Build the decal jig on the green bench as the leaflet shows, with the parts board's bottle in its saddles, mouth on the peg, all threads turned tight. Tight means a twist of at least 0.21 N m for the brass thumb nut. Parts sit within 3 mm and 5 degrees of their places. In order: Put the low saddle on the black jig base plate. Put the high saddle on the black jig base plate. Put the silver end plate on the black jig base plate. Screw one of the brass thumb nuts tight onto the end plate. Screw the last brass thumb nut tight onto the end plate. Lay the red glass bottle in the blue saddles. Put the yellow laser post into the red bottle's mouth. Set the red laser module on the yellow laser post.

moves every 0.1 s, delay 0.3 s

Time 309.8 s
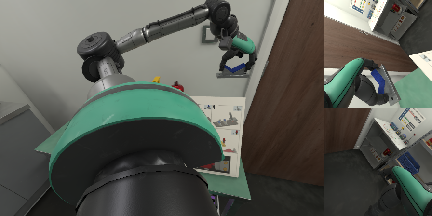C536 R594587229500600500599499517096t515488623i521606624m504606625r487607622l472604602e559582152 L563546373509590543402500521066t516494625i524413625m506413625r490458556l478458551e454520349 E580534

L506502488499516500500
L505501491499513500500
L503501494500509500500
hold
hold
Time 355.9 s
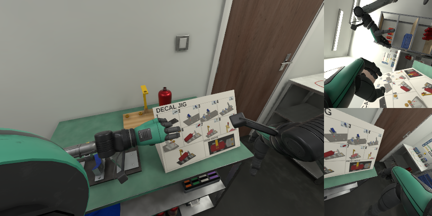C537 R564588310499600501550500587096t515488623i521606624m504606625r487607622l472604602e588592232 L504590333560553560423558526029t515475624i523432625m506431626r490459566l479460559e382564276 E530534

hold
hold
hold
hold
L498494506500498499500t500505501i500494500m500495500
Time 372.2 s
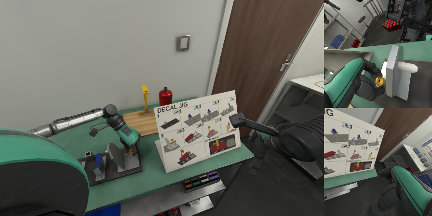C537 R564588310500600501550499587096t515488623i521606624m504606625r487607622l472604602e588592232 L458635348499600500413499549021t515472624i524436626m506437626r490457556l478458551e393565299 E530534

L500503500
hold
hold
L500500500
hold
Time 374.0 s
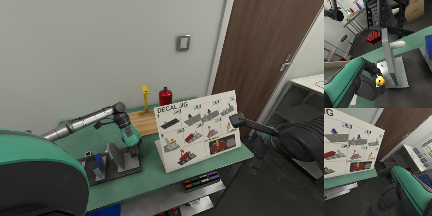C537 R564588310500600501550499587096t515488623i521606624m504606625r487607622l472604602e589592232 L458637348500600500438500578021t516472624i524435626m506437626r490457556l478458551e401572303 E530534

L500498500t500492498i499506498m500505498
L500500500499501499500t500497499i500502499m500502499
L499499500495501496500t500501500i500499500m500499500
L498498500491500493500t500501500i500499500m500499500
L497497501490500491500t500501500i500498500m500498500
L499498501490500491500t500502500i500497500m500498500
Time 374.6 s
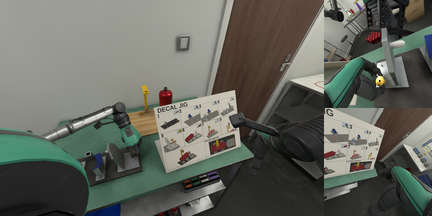C537 R564588310500600501550499587096t515488623i521606624m504606625r487607622l472604602e588592232 L458637349502600498438503579023t516473624i524434626m506437626r490457556l478458551e401573304 E530534

L509499500493500495500t500506500i500494500m500493499r500501501l500501501
L521500497t499507500i500494500m500491499r500501502l500502504
L522500490t499505500m500494499r500502506l500501503
L516500483r500501504l501501505
L504500479t500499500r500503504l501501504e486494492
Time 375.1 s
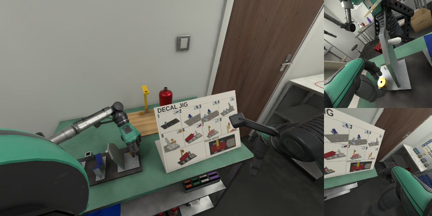C537 R564588310500600501550499587096t515488623i521606624m504606625r487607622l472604602e589592232 L462636348513598484439520577037t516481624i524428626m506429626r490458557l478460553e407577306 E530534

L495500479t502495500r500502503l501501504e483490491
L486500484t506494500i500501500r500501503l500500502
L480500491t510496500
L477500502t515500501l500500501
L480501512500499500500t512507502r500499501
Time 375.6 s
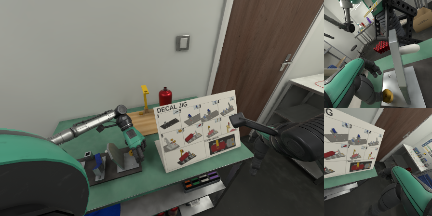C537 R564588310500600501550500587096t515488623i521606624m504606625r487607622l472604602e588592232 L464636340513598485440520577038t504480623i524427626m506427625r490461564l479461559e401575302 E530534

L491502520t506511502r500499501
L503501520t501508501r500499501
L513500515t496502500
L518499506t494500500
L518499495t493497500
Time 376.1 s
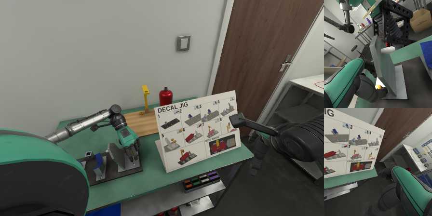C537 R564588310500600501550499587096t515488623i521606624m504606625r487607622l472604602e589592232 L458636345513598484440521577040t521482624i524428626m506427625r490460565l479461560e403575303 E530534

L515499487t495495500
L507500481t497492499
L498500480t501490499
L488500483t505490500
L480500491t508496500
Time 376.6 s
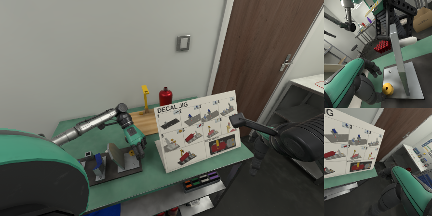C537 R564588310500600501550500587096t515488623i521606624m504606625r487607622l472604602e588592232 L465636343513598485440520577044t509486624i524428626m506427625r490460566l479461560e405577304 E530534

L478502501t510501501
L481502511t509507502
L491502519t505511502
L502502521t501514502
L513501515t498510501
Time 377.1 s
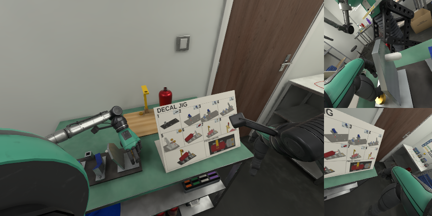C537 R564588310500600501550499587096t515488623i521606624m504606625r487607622l472604602e588592232 L458636341513598485440520577027t518469623i524428626m506427625r490460566l479461560e400574302 E530534

L518500508t494507501
L519499497t494502500
L515499488t494498500
L506500481t496495499
L498500479t499491499e484491491
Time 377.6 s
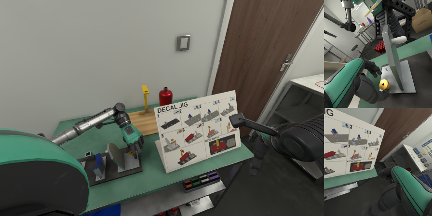C537 R564588310500600501550500587096t515488623i521606624m504606625r487607622l472604602e588592232 L463636347513598484439520577046t517488625i524428626m506427625r490460566l479461560e407578305 E530534

L488500483t504489500
L481500490t510490500
L478501500t514496501
L480502510t515504502
L488502518t509510503
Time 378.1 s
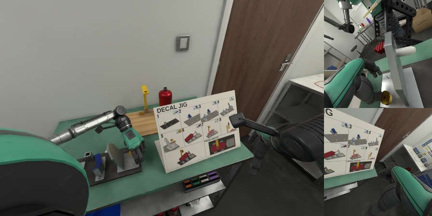C537 R564588310500600501550500587096t515488623i521606624m504606625r487607622l472604602e588592232 L462636340513598485440520578031t505473622i524428626m506427625r490460566l479461560e400574302 E530534

L499502521t503513503
L512500516t499510501
L519499508t497506500
L519499497t495502500
L515500488t494498500
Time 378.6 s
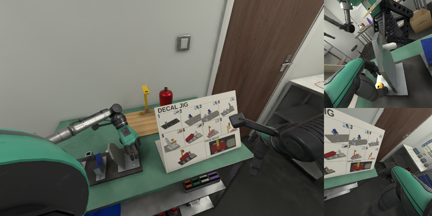C537 R564588310500600501550499587096t515488623i521606624m504606625r487607622l472604602e589592231 L459637346513598484439521577040t523482625i524428626m506427625r490460566l479461560e405576304 E530534

L507500481t495494499
L499500479t498489499
L489500482t503486499
L482500487t510484500
L479500496t518484501
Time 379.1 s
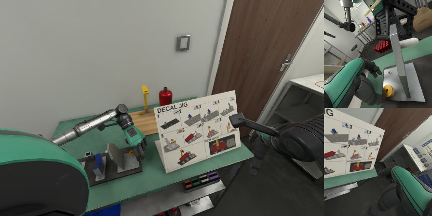C537 R564588310500600501550500587096t515488623i521606624m504606625r487607622l472604602e588592231 L465636342513598485440520577050t505492624i524428626m506427625r490460566l479461560e404577303 E530534

L479501505t519492501
L484503514t519503503
L495503520t514513503
L508503518t508518504
L517503512t501523505
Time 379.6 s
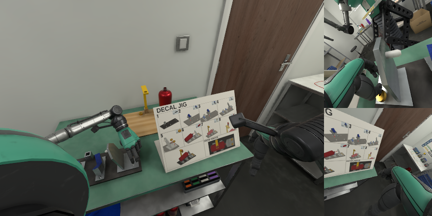C537 R564588310500600501550499587096t515488623i521606624m504606625r487607622l472604602e588592233 L458636343513598485440520577020t518462620i524428626m506427625r490460566l479461560e401574303 E530534

L520503500t494523505
L518504492t485524505
L511506486t478522504
L503507484t474516503
L493508487t472511502
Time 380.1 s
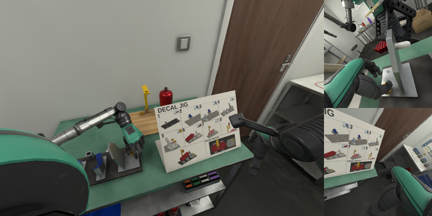C537 R564588310500600501550499587096t515488623i521606624m504606625r487607622l472604602e589592233 L464635345512598484439520577037t541479622i524428626m506427625r490460566l479461560e406577306 E530534

L487505493t473505500e487490494
L484504503t476502499
L485503511t480501498
L493502519t484500498
L502500520t487498498
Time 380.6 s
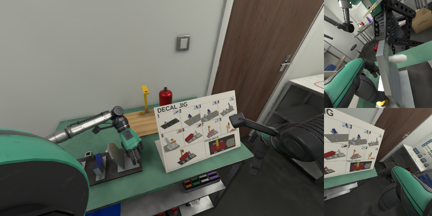C537 R564588310500600501550499587096t515488623i521606624m504606625r487607622l472604602e589592232 L460636340512598485439519577046t518487625i524428626m506427625r490460566l479461560e399573302 E530534

L511500516t494495499
L517499508t506494501
L518499498t512493501
L515499490t511494501
L507500484
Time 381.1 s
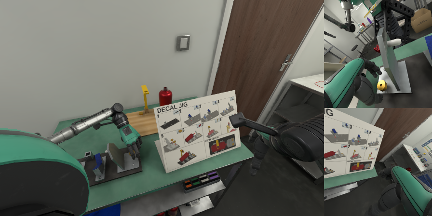C537 R564588310500600501550500587096t515488623i521606624m504606625r487607622l472604602e588592232 L461636347513598484439521577043t504485623i524428626m506427625r490460566l479461560e406577305 E530534

L501500481t505496500
L497500485t506495500
Lt509496500
Lt510499501
hold
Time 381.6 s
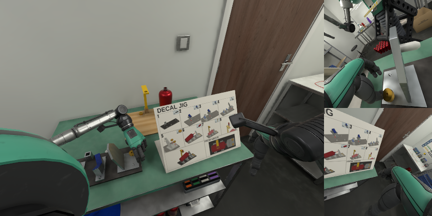C537 R564588310500600501550500587096t515488623i521606624m504606625r487607622l472604602e588592232 L465636341513598485440520577036t509478624i524428626m506427625r490460566l479461560e403576302 E530534

L498501500t506503501
Lt505505501
L496501499t504506501
L488501497t503507501
L481501497t502508501
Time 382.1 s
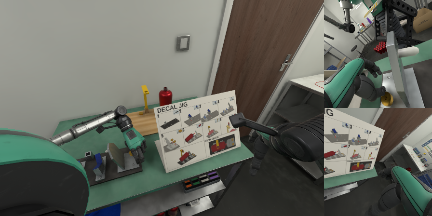C537 R564588310500600501550500587096t515488623i521606624m504606625r487607622l472604602e588592232 L465636340513598485440520577032t517474624i524428626m506427625r490460566l479461560e402576302 E530534

L479502503t501510501
L483502512t499511501
L492501519t497509500
L502500519t497504500
L512499514t497498499
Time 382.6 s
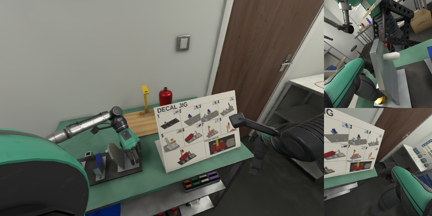C537 R564588310500600501550499587096t515488623i521606624m504606625r487607622l472604602e589592232 L458636341513598485439520577039t520481625i524428626m506427625r490460566l479461560e400574302 E530534

L517499507t497496500
L518499497t498495499
L515500489t498493499
L507500482t500492499
L499500479t502490500
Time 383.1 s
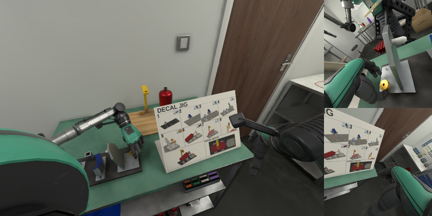C537 R564588310500600501550499587096t515488623i521606624m504606625r487607622l472604602e588592232 L463636347513598484439520577044t514486625i524428626m506427625r490460566l479461560e407578305 E530534

L488500482t505490500
L481500489t508494500
L478501500t508500501
L482501510t506505501
L491501518t503508502
